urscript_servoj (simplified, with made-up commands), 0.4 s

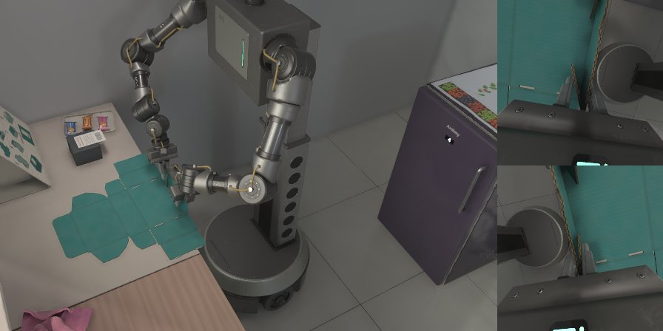R joints 46 28 -101 93 -35 -30 45, 371 -93 41, 8 34 -94, 100 -2 7, 9. L joints 27 22 -66 88 -53 -41 26, 374 62 41, 6 -34 -94, -100 2 -7, 27. Torso joints 909. Base. Camera 854 1274 1457, -39 -61 -69, -86 51 3
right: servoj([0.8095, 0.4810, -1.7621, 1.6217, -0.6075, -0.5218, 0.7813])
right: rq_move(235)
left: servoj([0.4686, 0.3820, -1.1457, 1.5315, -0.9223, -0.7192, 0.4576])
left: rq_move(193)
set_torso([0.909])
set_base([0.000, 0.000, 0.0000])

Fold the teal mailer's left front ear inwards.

right: servoj([0.8104, 0.4772, -1.7623, 1.6175, -0.6128, -0.5217, 0.7844])
right: rq_move(245)
left: servoj([0.4677, 0.3816, -1.1462, 1.5322, -0.9224, -0.7214, 0.4584])
left: rq_move(228)
set_base([0.000, 0.000, 0.0001])
